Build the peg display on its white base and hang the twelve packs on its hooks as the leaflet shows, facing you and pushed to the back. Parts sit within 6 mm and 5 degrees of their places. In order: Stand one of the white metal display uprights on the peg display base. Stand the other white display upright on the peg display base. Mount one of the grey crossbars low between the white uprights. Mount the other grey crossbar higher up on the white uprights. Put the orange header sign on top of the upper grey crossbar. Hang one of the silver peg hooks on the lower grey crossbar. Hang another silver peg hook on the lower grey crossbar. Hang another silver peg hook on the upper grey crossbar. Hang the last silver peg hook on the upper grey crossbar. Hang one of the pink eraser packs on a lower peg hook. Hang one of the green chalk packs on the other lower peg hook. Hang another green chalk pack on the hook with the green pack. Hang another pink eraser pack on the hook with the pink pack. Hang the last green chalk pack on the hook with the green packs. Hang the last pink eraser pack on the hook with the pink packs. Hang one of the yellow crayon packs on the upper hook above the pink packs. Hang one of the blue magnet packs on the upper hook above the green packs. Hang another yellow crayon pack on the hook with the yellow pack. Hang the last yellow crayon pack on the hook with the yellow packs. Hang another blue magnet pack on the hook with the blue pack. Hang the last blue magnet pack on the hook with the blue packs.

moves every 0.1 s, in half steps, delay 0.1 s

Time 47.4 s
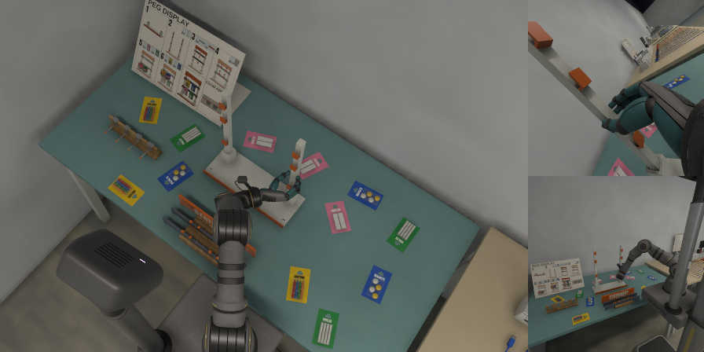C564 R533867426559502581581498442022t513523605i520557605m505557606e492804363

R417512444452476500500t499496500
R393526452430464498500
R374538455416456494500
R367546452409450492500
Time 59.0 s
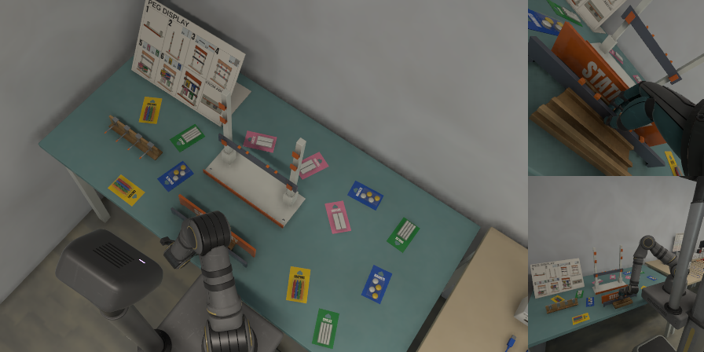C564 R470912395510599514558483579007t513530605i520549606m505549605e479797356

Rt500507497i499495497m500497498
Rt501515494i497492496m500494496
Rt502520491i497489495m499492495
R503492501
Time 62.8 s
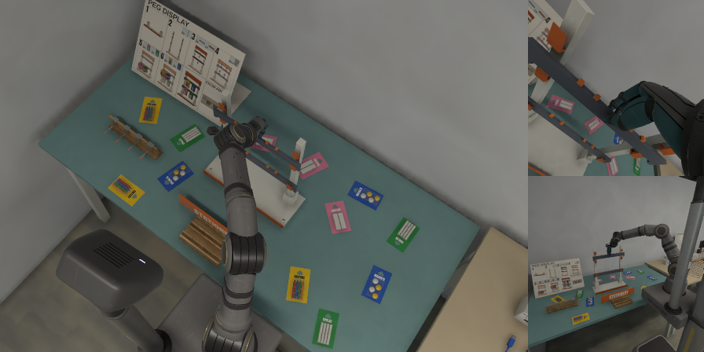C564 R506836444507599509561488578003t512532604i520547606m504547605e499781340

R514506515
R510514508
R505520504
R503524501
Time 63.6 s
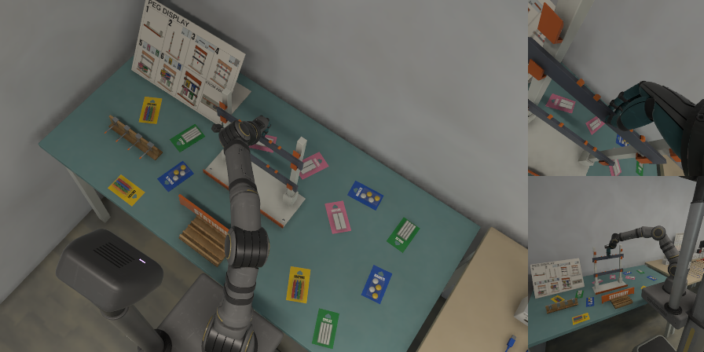C564 R508841447506599508562490578003t512532604i520547606m504547605e501783344

hold
R501508497
R502502499498500501500
R502500499
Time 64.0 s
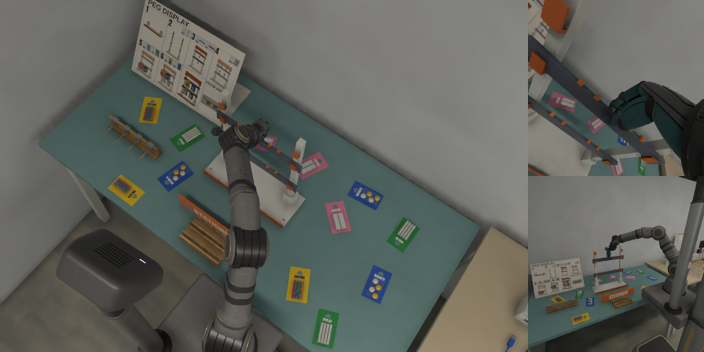C564 R508844446506599508562490578003t513532604i520547605m505548605e501783344

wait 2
R502500499t502510497i499494498m500496498
R502502499t500499500i500499500m500499500
Ri500501500m500501500
R502498499t500499500i500502500m500502500
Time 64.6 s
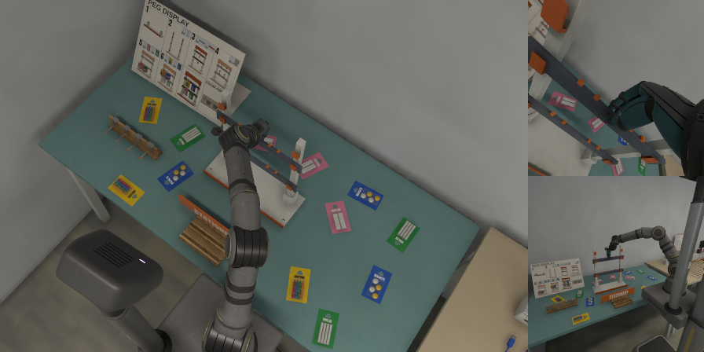C564 R508844446506600507562491578004t512531605i520547606m505548605e501784344

R501480497t500499500i500503500m500503500
R496460493t500501500i500499500m500500499
R479454471501500497500t500495500i500505500m500505500
R457466444500500493500t500494500i500506500
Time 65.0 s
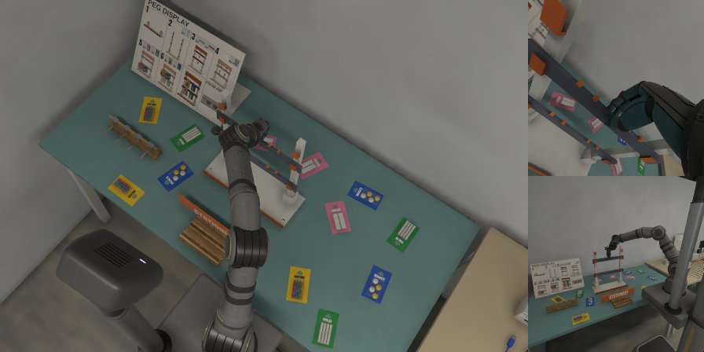C564 R508842446506600507562491578008t512529605i520549606m505550605e501783344

R437508417501500490500
R425550401501500490500
R423590395
R427614397
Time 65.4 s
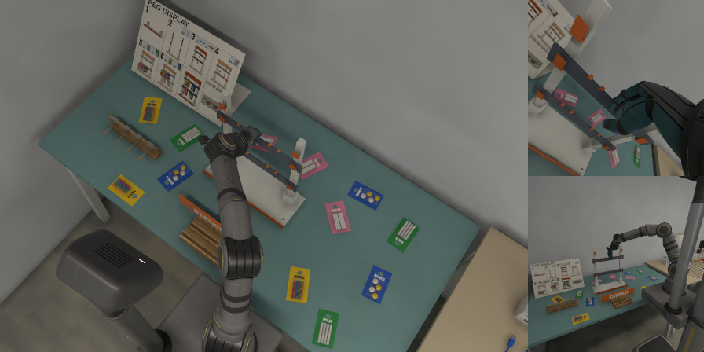C564 R499841436510599508561488578018t512524605i520555606m505555605e497777335

R433626403
R436634408498498501500
R442638413498498504500
R446640418497496507500
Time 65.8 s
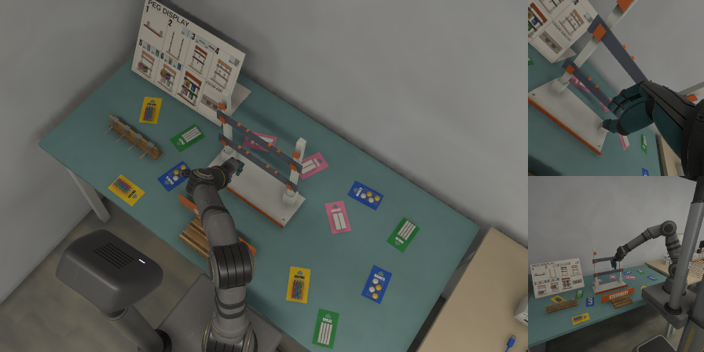C564 R488859420512599508561486578019t512524605i520555606m505555605e492775331

R454636428498498508500
R460628438498498508500
R469610451500498507500
R478592462499498506500
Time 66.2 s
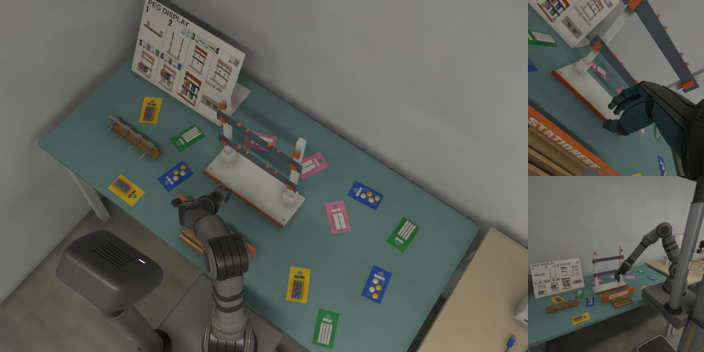C564 R480881408508599507560489579019t512524605i520555606m505555605e490779338

R484568475499498506500
R492548484e487522527
R497528492
hold
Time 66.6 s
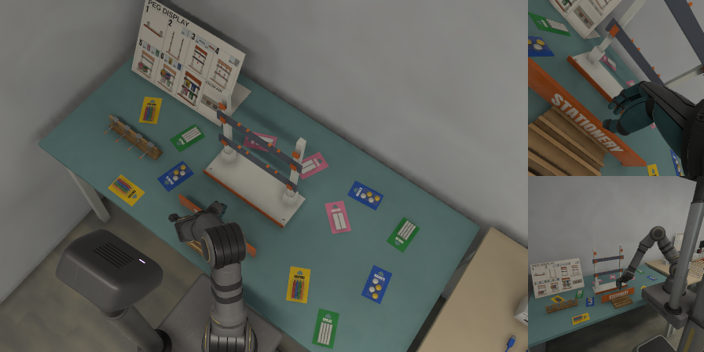C564 R476894403506600507559491580019t512524605i520555606m505555605e488784345

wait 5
R503498501
hold
hold
R504516502
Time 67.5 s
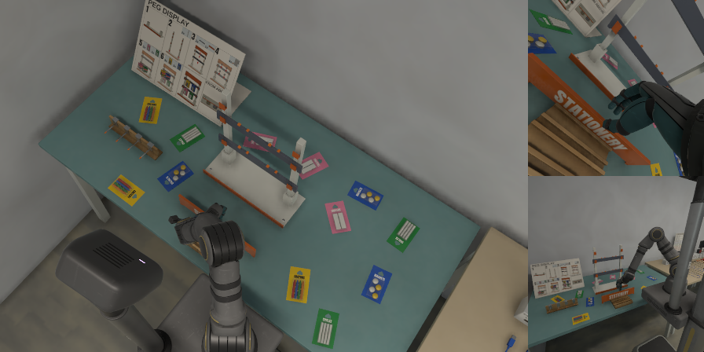C564 R476896403505600507559491580019t512524605i520555606m505555605e487784346

R502536503
R501548502
R500548500t501504500i500496500m500498500
R502534499t501506500i500493500m500495500
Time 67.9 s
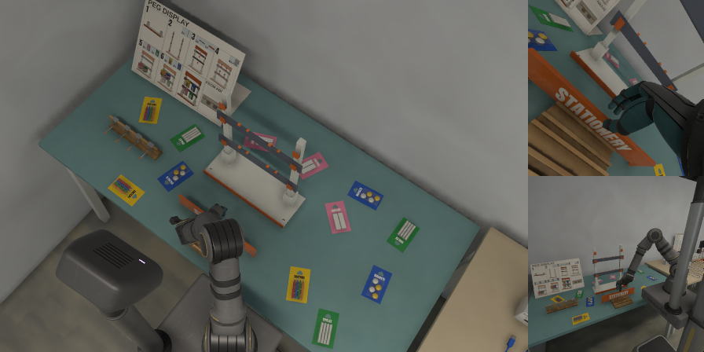C564 R476900404505600507559491580019t512524605i520555606m505555605e487787349

hold
Rt500505500i500493499m500495500
R502502499t500505500i500493499m500495500
Rt500505500i500494500m500495500
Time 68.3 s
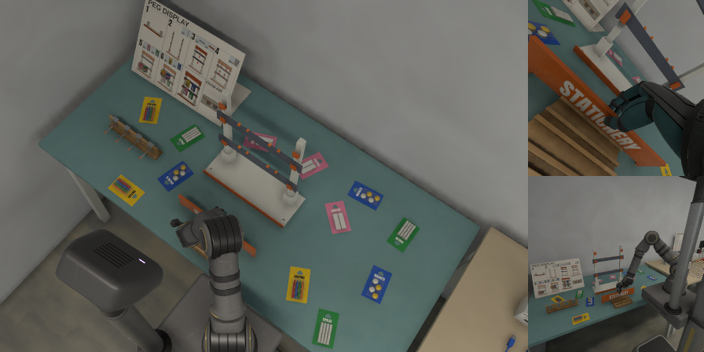C564 R476904404505600507559491580008t513529605i520549606m505550605e486790352

Rt500500499i500499500m500495500
Rt500506498i499496498m500499499
Rt501513495i498493496m500496497
R503492501t502521492i498492496m500494496
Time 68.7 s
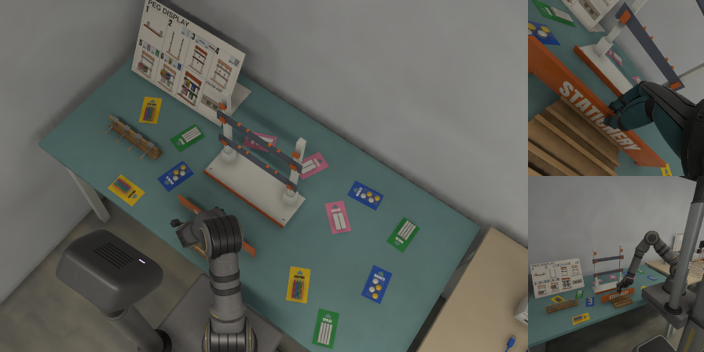C564 R476904404505600507559491580005t513528605i520545606m505546606e486790352

R503476501t502522491i497491495m500493496
R503458501i497490495
R502446499t502519492i497489495m499492496
R496440500502492506500
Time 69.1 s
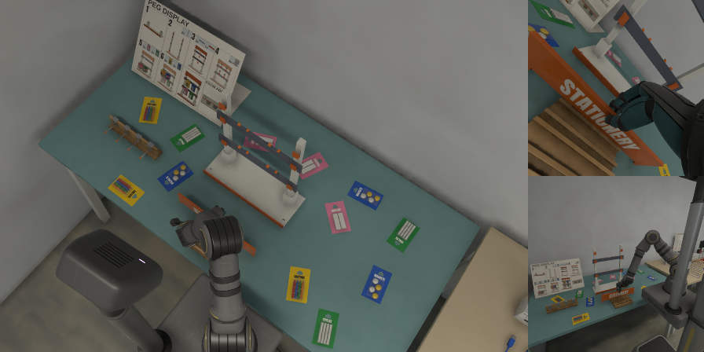C564 R476902404505600507559491580003t513531604i520547606m506547605e486788350

R484438501504482517500t503519493
R468428509506466532500
R447410522507452545500
R436392534508444554500
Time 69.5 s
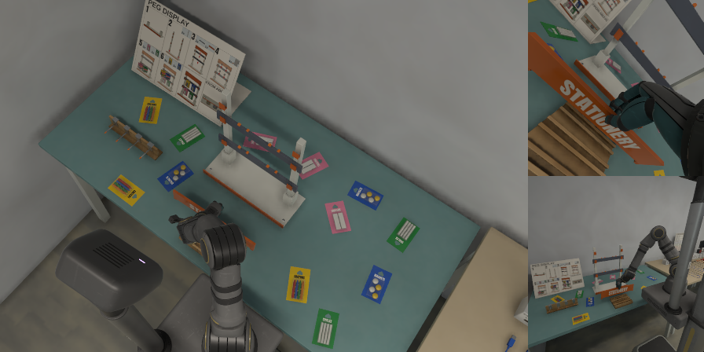C564 R474892404498600508554494584003t512531604i520546606m505547605e488781342

R435376539508444557500
R445368540506448553500
R458366541504452547500
R470360543503456538500
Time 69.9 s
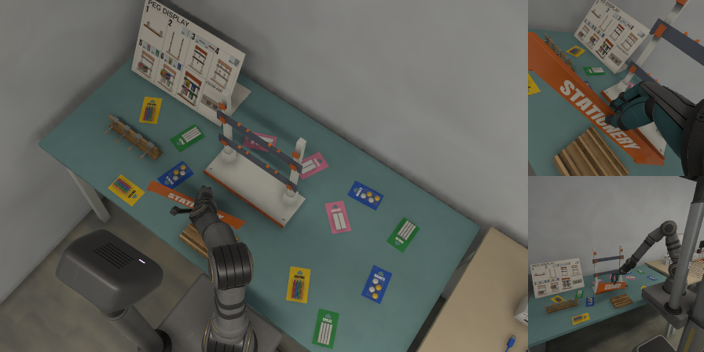C564 R462875410467594508527502596003t512531605i520546606m505547605e493774329

R484352549501460528500
R502344551499466513500
R526346552495476496500
R557356552493492478500
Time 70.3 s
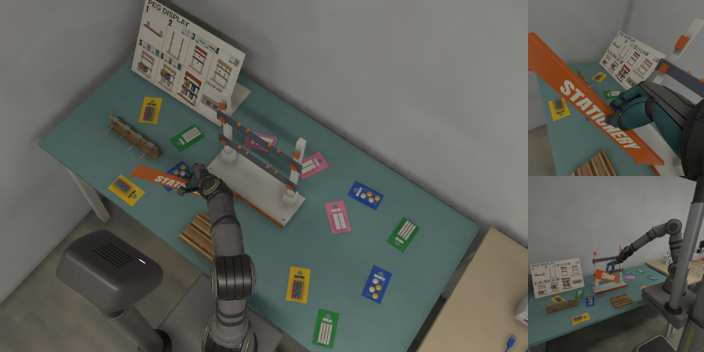C564 R458855416451587500507504600003t512531605i520546606m505547605e493772324

R583368552493510464500
R606384546494528457500
R622396538497540454500
R632406532500550455500
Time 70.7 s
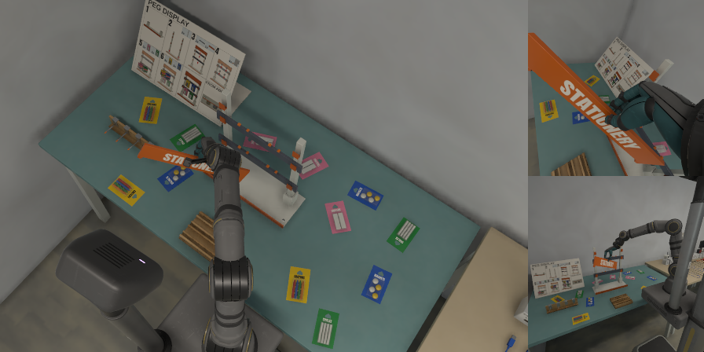C564 R466833424461592495502507600003t512531605i520546606m505547605e492772323

R635412530503556456500
R628420537504560457500
R612432549506562461500
R589450557507556467500
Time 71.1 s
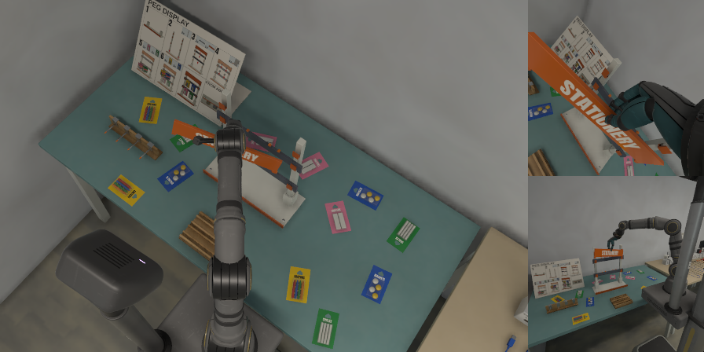C564 R490817430487599502534502594003t512531605i520546606m505547605e492773325

R565468558507544474500
R546484549504530483500
R531494537
R521498525
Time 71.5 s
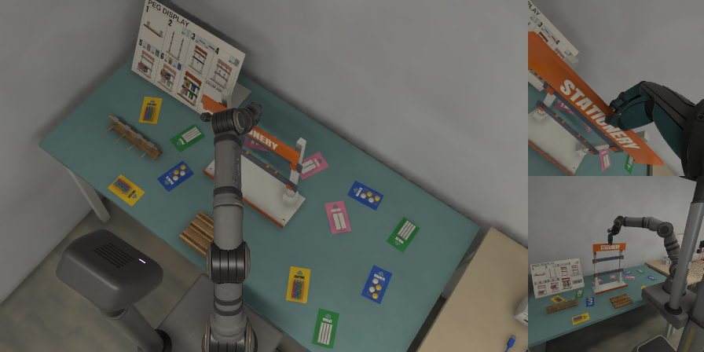C564 R502810439503600507557493582003t512531605i520546606m505547605e491777335

hold
hold
R503500501
hold
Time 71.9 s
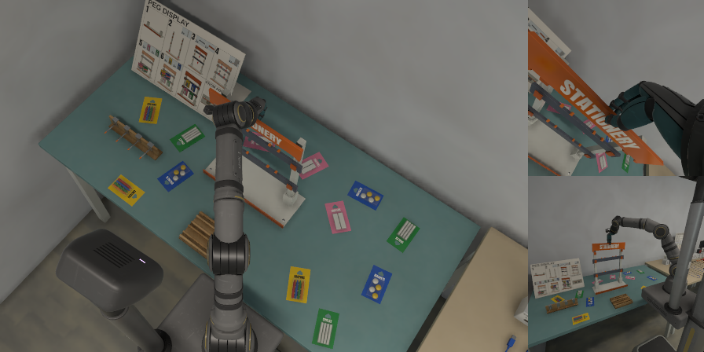C564 R505810442505600506559492580003t512531605i520546606m505547605e491779339

hold
hold
R507498507497500499500
R511498514493502500500
R518498521490502499500
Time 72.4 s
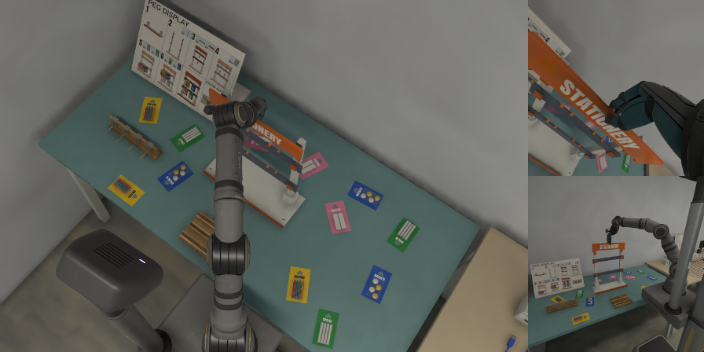C564 R505810442505600506559492580003t512531605i520546606m505547605e491779339

R520500523488502500500
R520500523
R517502520
R514506515
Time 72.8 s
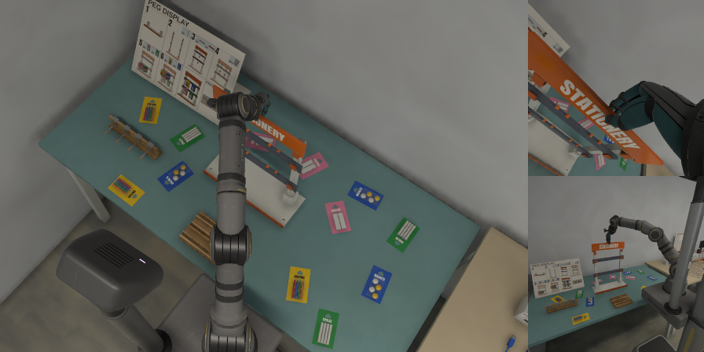C564 R507810445505600501560496580003t512531605i520546606m505547605e492785347

R510514508
R507520503
R504524500
R502524496
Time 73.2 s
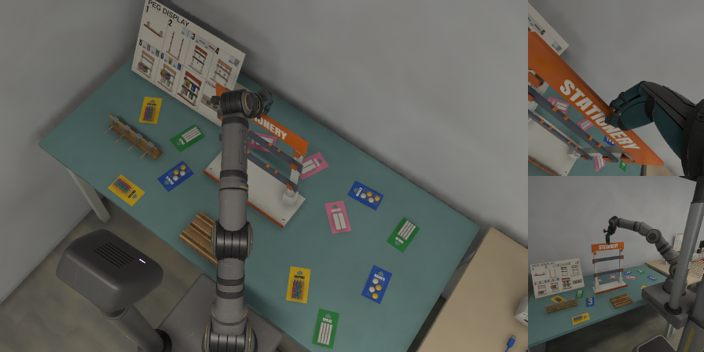C564 R509812448505600500560497580003t512531605i520546606m505547605e492787349

R500526496
R500526496
R500524496
hold
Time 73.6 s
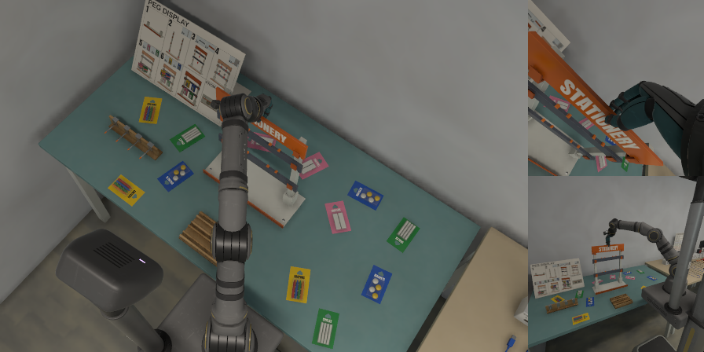C564 R508816447505600500560497580003t513531605i520546606m505547605e492785347

R501508497
hold
hold
hold
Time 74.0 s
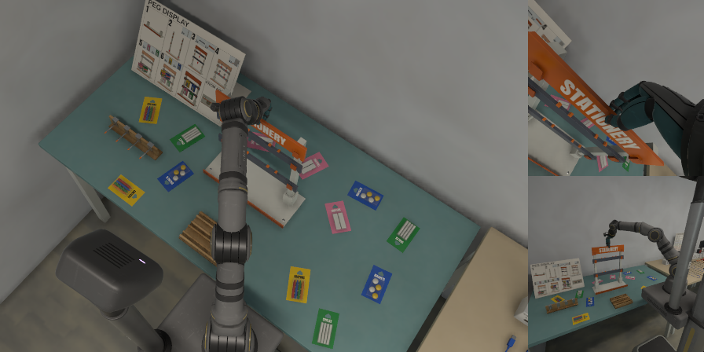C564 R508818447505600500560497580003t512531605i520546606m505547605e492785347

R502502499t501510497i499494498m500496498
R503504501t501500500i500499500m500499500
Rt500499500i500501500m500501500
R503502501t500499500i500502500m500502500
R502488499t500499500i500503500m500503500
R502470499t500498500i500503500m500503500
R499450498t500495499i500506499m500505500
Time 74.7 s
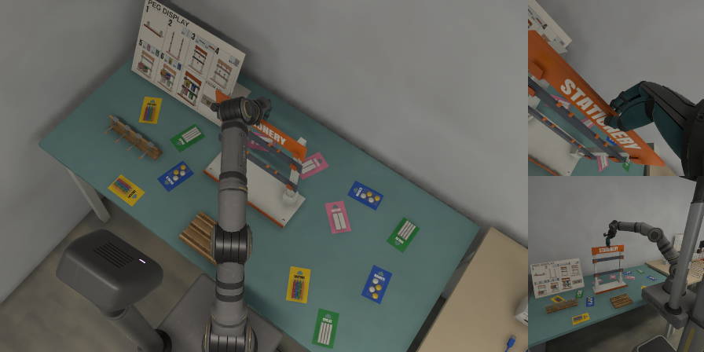C564 R508818447505600500560497580008t512529605i520549606m505549605e492785347

R500438500t500496499i500504499
R502438499t500498500i500503500
R502446499m500501500
R503464498
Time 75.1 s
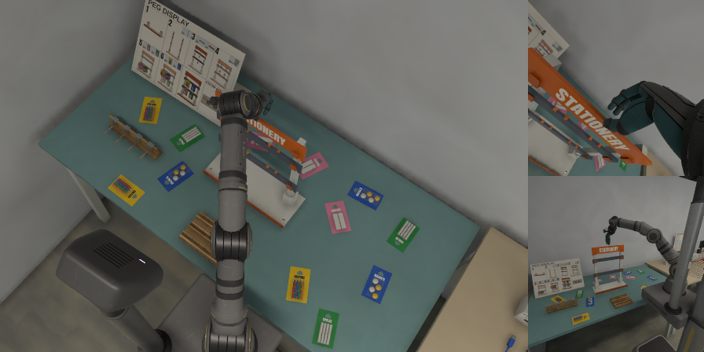C564 R508810447505600500560497580016t512525604i520553605m505554605e492787349

hold
hold
hold
hold
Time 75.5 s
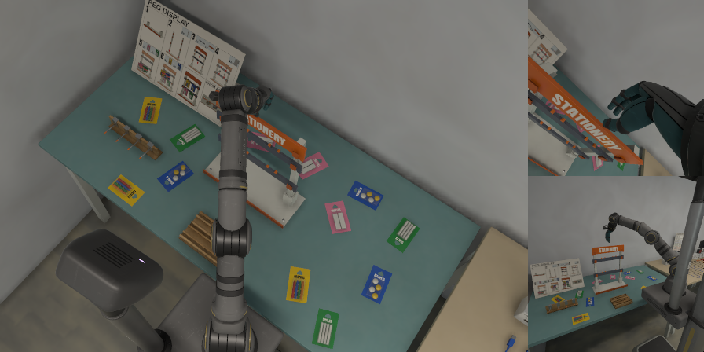C564 R508806447505600500560497580016t512525605i520554606m505554605e492789351

hold
B500505500
B499514500
B498525500
B496535500
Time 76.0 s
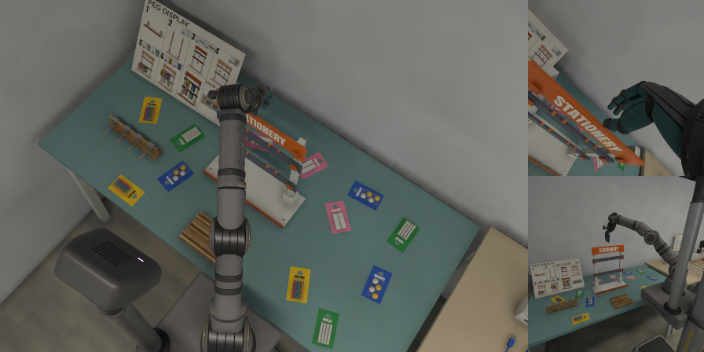C564 R506806448505600500560497580016t512525605i520554606m505554605e490789352

B496544500
B495553499
B495560499
B494566499
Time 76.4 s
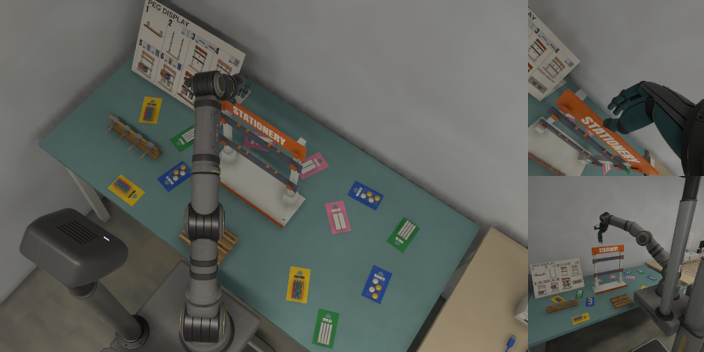C564 R490806458505600500560497580016t512525605i520554606m505554605e476789361

B493570500
B493573500
B493574499
B494574499
